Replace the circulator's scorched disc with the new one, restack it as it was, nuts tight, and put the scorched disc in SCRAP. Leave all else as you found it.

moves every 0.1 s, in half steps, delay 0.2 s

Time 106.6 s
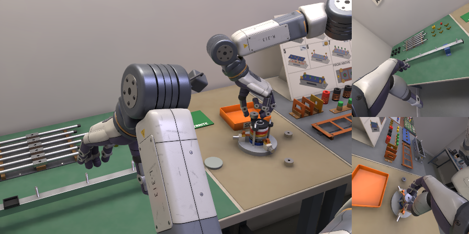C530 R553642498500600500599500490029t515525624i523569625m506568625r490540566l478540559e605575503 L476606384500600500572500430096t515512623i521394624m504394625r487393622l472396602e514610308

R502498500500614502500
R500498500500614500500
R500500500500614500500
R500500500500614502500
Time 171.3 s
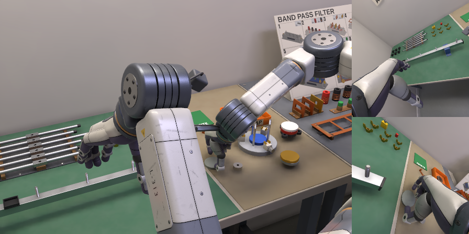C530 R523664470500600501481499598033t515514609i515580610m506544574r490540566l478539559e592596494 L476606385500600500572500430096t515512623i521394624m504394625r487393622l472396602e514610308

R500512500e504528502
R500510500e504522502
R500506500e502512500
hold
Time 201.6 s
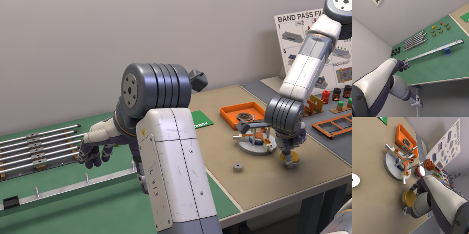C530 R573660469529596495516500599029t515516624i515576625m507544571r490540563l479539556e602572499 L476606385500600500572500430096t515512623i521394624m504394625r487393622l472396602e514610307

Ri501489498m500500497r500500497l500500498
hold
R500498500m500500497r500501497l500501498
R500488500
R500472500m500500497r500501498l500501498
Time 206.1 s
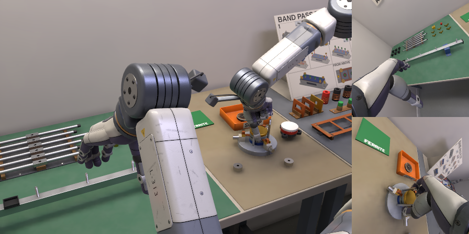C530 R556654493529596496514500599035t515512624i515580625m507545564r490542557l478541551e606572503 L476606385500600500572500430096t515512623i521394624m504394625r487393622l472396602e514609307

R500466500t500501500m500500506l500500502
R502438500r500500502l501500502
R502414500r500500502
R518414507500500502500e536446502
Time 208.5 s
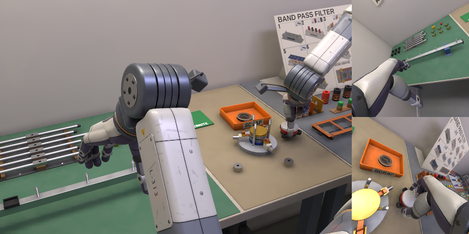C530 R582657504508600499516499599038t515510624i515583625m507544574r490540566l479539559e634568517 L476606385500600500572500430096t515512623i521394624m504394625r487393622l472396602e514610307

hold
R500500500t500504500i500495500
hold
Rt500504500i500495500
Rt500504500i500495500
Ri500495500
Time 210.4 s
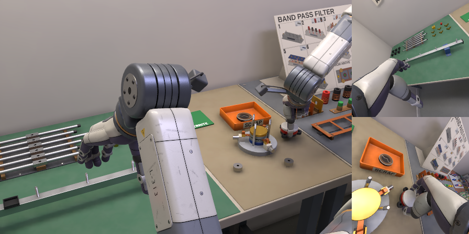C530 R582658504508600499516499599029t515515624i515575625m507544567r490540559l479539554e634568517 L476606385500600500572500430096t515512623i521394624m504394625r487393622l472396602e514610307

R492454496
R482440491
R461430482m500501499r500501499l500501499
R441432471e463464470
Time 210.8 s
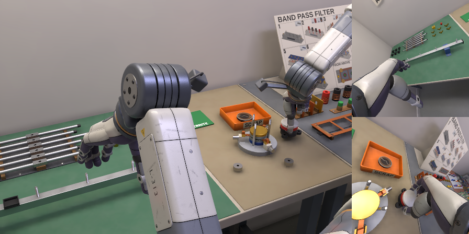C530 R581653504508600499516500599029t515515624i515575625m507544564r490541557l478540552e635566516 L476606385500600500572500430096t515512623i521394624m504394625r487393622l472396602e514610307

R426434464498498500500e448466461
R420442462r499502499l500501500
R422460464500498500500
R432484467500498500500
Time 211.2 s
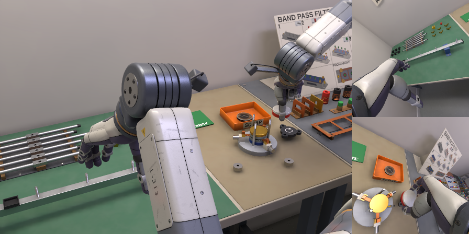C530 R571640499508600499516500599030t515515624i515575625m507545563r490542556l478541551e629559511 L476606385500600500572500430096t515512623i521394624m504394625r487393622l472396602e514609307

R455512478
R478528491
R496524500
R500510500
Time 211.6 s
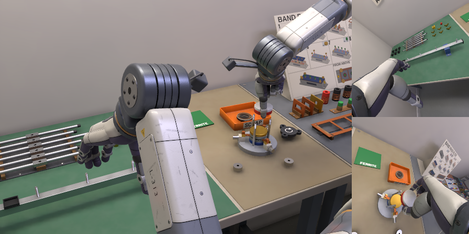C530 R557636492509600499514500599030t515515624i515575625m507545563r490543556l478542551e618558505 L476606384500600500572500430096t515512623i521394624m504394625r487393622l472396602e514609307

hold
hold
hold
hold
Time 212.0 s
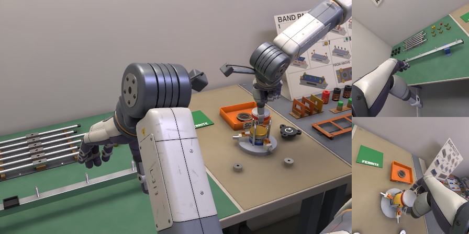C530 R556639492509600498514500599030t515515624i515575625m507545563r490543556l478542551e616560505 L476606385500600500572500430096t515512623i521394624m504394625r487393622l472396602e514610307

R500504502500498500500
R502508502
R502510502
R500512502
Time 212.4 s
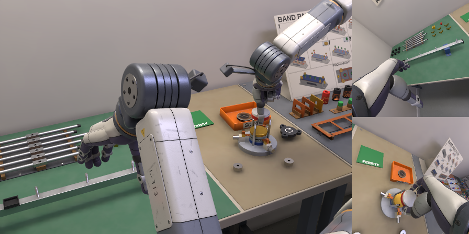C530 R556639492508600499514500599030t515515624i515575625m507545563r490543556l478542551e616560505 L476606385500600500572500430096t515512623i521394624m504394625r487393622l472396602e514610307

R500512500
R500514500
R500520500
R500528500
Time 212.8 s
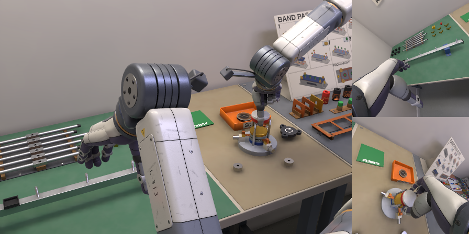C530 R556642493509600498513500599030t515515624i515575625m507545563r490543556l478542551e616562505 L476606385500600500572500430096t515512623i521394624m504394625r487393622l472396602e514610307

R500530500
R500528500
R500522500
R500516500
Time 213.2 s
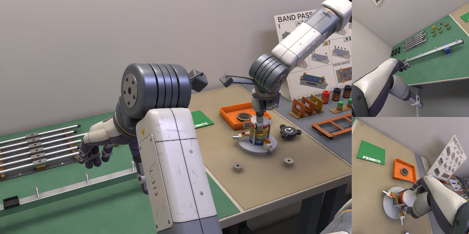C530 R556647493509600499513500599030t515515624i515575625m507545563r490543556l478542551e614564506 L476606385500600500572500430096t515512623i521394624m504394625r487393622l472396602e514610307

hold
R500502500
hold
hold
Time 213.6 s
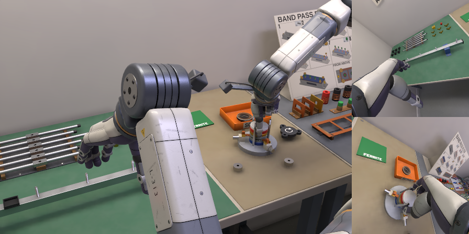C530 R556650493509600499513500599030t515515624i515575625m507545563r490543556l478542551e613566506 L476606385500600500572500430096t515512623i521394624m504394625r487393622l472396602e514610307

Rt500506499i500495499
Rt500499500i500499500
R500498500t500498500i500502500
Rt500496500i500504500
Rt500495500i500507500m500499503r500499502l500499501
Ri500506500m500500506r501496504l501497503
Rt500498500m500500506r500499505l501498506
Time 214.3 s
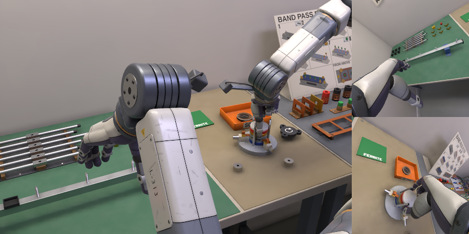C530 R556650493508600499513500599033t515513624i515577625m507545563r490543556l478542551e613566506 L476606385500600500572500430096t515512623i521394624m504394625r487393622l472396602e514610307

R500488500t500498500i500503500m500500506r500497505l501499504
R500466500t500499500m500499505r500500506l500500503
R502436500m499499504l500500502
R504410500e527448489
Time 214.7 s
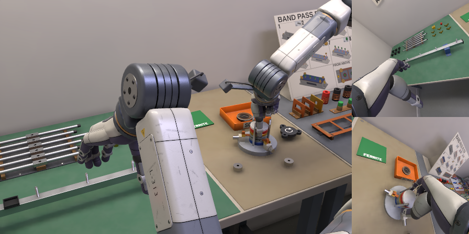C530 R556649493509600499513500599040t515509624i515583625m507544569r490541561l478540556e613566506 L476606385500600500572500430096t515512623i521394624m504394625r487393622l472396602e514610307

R522422509502502502500m500500502r500500502l500500502
R553466523502504504500
R580516536502506506500
R590548542500506508500l501500501
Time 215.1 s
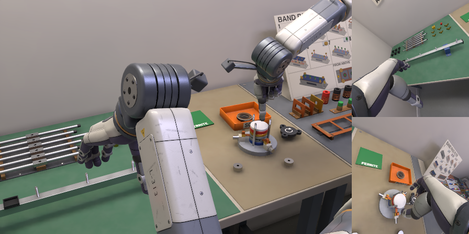C530 R558635493508600499514500599041t515508624i515585625m506543574r490540565l478540558e619557505 L476606384500600500572500430096t515512623i521394624m504394625r487393622l472396602e514610307

R586566538500506508500
R575574532502506506500
R555570523502504504500
R531562514
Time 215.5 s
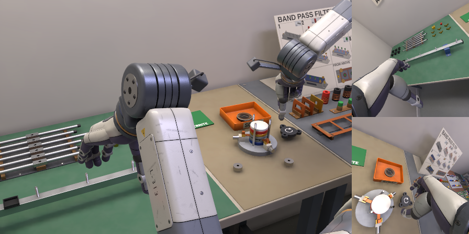C530 R574642501503600499518500598041t515508624i515585625m507543574r490540566l479540559e634560513 L476606385500600500572500430096t515512623i521394624m504394625r487393622l472396602e514610307

R512544505
R502522502500502500500
R500504500
hold
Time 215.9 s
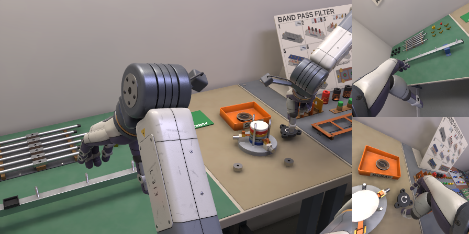C530 R582654504501600500519500598041t515508624i515585625m507543574r490540566l479540559e638567517 L476606385500600500572500430096t515512623i521394624m504394625r487393622l472396602e514610307

hold
R500506502500498502500
R498514502e496502500
R500522500
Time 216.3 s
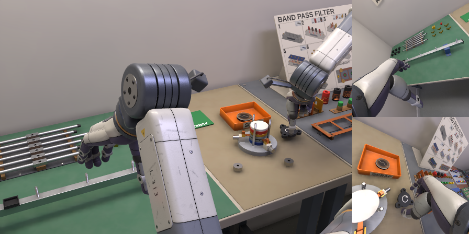C530 R582655504500600500520500598041t515508624i515585625m507543574r490540566l479540559e638567518 L476606385500600500572500430096t515512623i521394624m504394625r487393622l472396602e514610307

R500522500
R500520500
R498516500
hold
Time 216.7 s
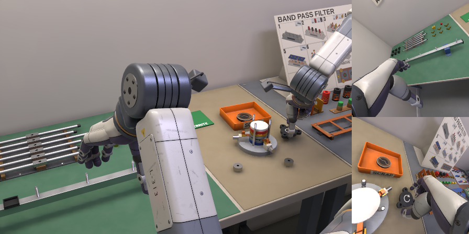C530 R582658504500600500519500598041t515508624i515585625m507543574r490540566l479540559e637568518 L476606385500600500572500430096t515512623i521394624m504394625r487393622l472396602e514610307

R500504500
hold
hold
hold
Rt500505500i500495500
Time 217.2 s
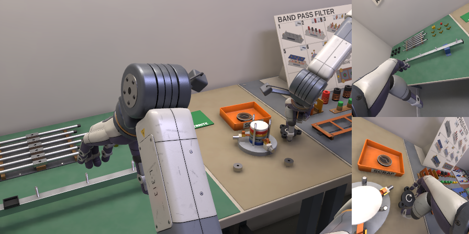C530 R582660504500600500519500598041t515508624i515585625m507543574r490540566l479540559e636570518 L476606385500600500572500430096t515512623i521394624m504394625r487393622l472396602e514610307

hold
Ri500495500
Rt500504500i500495500
Ri500495500
Rt500503500i500495500
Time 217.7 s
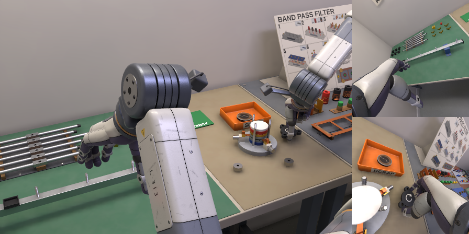C530 R582660504500600500519500598034t515512624i515580625m507543574r490540566l479540559e636570518 L476606385500600500572500430096t515512623i521394624m504394625r487393622l472396602e514610307

Rt500504500i500495500
Rt500504500i500501500
Rt500503500i500497500
Rt501506499i501493499m500500497r500500498l500500499
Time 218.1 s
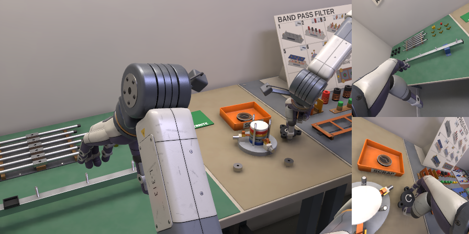C530 R582660504500600500519500598029t515515624i515575625m507543574r490540566l479540559e636570518 L476606385500600500572500430096t515512623i521394624m504394625r487393622l472396602e514610307

Rt501507499i501489498r500500497l500500497
Rt501509499i501489498m500500497
Rt500509499m500500497r500500497
Ri501491499m500500497r500500497l501501498
Rm500500497l501501498
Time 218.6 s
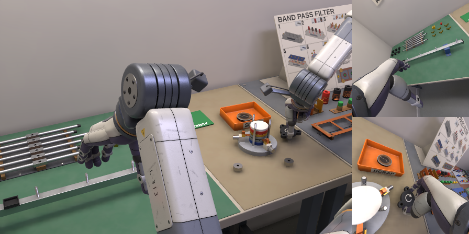C530 R582660504500600500519500598028t515516624i515574625m507543572r490540564l479540557e636570518 L476606385500600500572500430096t515512623i521394624m504394625r487393622l472396602e514610307

Rm500500497r500500497l501501498
Rm500500497r500500497l500500498
R500498500
R500486500m500500497r500501497l500500498
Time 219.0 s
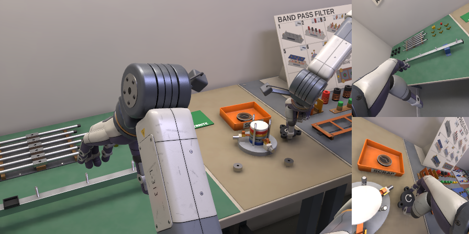C530 R582660504500600500519500598028t515516624i515574625m507544568r490540561l479541554e636570518 L476606385500600500572500430096t515512623i521394624m504394625r487393622l472396602e514610307

R500470500
R496446498
R486426493500498500500m500501498r499501499l500501499
R465416482500496500500
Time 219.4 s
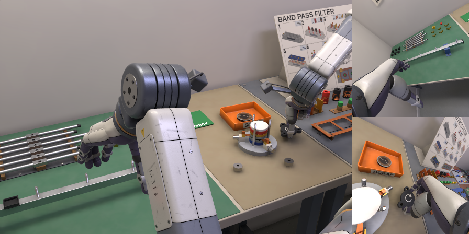C530 R582658504500600500519500598028t515516624i515574625m507544565r490541557l479541552e637568518 L476606385500600500572500430096t515512623i521394624m504394625r487393622l472396602e514610307

R441416473500494500500
R424424464500492498500r500502499e450458461
R414434460500490500500e440464457
R416462460500490500500
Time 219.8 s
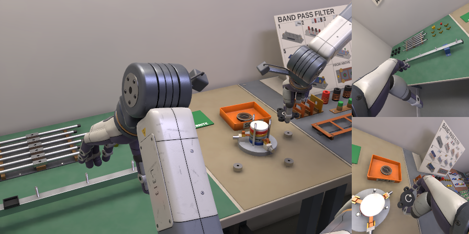C530 R576643501500600500517500599028t515516624i515574625m507545563r490541557l478542551e636561514 L476606385500600500572500430096t515512623i521394624m504394625r487393622l472396602e514610307

R426490464500492500500
R455520478500494500500
R480536491
R498530500
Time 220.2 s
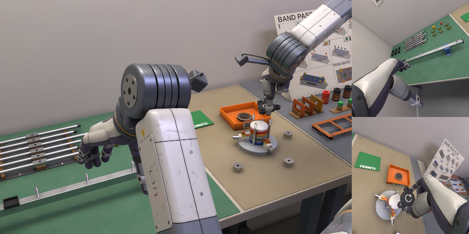C530 R559634493501600500511500599028t515516624i515574625m507545563r490543556l478542551e623557507 L476606384500600500572500430096t515512623i521394624m504394625r487393622l472396602e514609307

hold
hold
R500500500
hold
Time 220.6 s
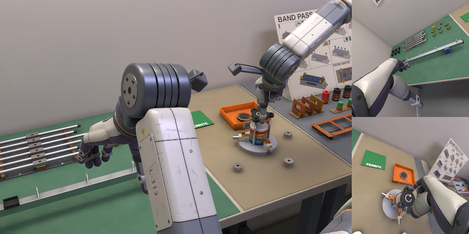C530 R557639492500600500509500600028t515516624i515574625m507545563r490543556l478542551e620559506 L476606385500600500572500430096t515512623i521394624m504394625r487393622l472396602e514610307

hold
R500502502
R502506502500502500500
R502508502
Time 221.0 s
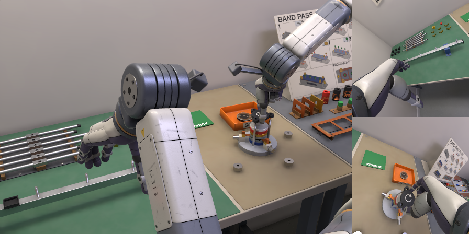C530 R557639492500600500509500600028t515516624i515574625m507545563r490543556l478542551e620559506 L476606385500600500572500430096t515512623i521394624m504394625r487393622l472396602e514610307

R500510500
R500510500
R500512500
R500514500
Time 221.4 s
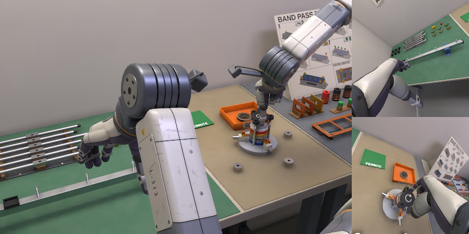C530 R557641493500600500510500599028t515516624i515574625m507545563r490543556l478542551e619560507 L476606385500600500572500430096t515512623i521394624m504394625r487393622l472396602e514610307

R500516498
R500512500
hold
hold
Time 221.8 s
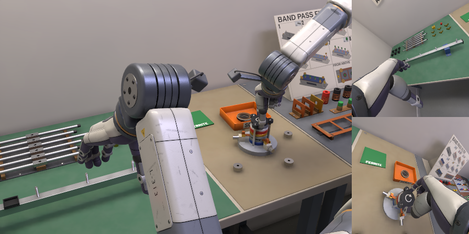C530 R557644493500600500510500599028t515516624i515574625m507545563r490543556l478542551e618562507 L476606385500600500572500430096t515512623i521394624m504394625r487393622l472396602e514610307

hold
R500500498
R500502498
R502506498
R502508500
R500506500
